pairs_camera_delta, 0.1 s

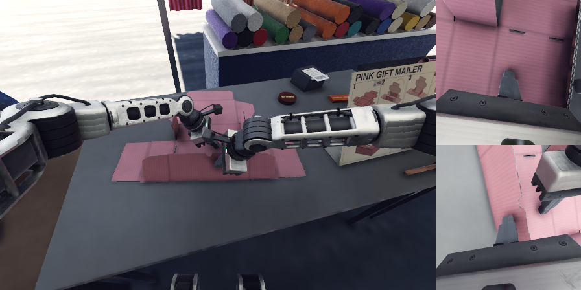R 4 58 542, -38 38 84, -3 -91 40, 0. L -6 -1 645, 49 54 69, -2 79 -61, 0. Base. Head 0 50. Camera 512, 0 -64 -77

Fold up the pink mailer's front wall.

R: position x=+1 y=+4 z=+34 | L: position x=-1 y=+11 z=+4 rotation rx=-1.1 ry=-0.3 rz=+0.7 | base forward=+0 left=+0 turn_left=+0.0
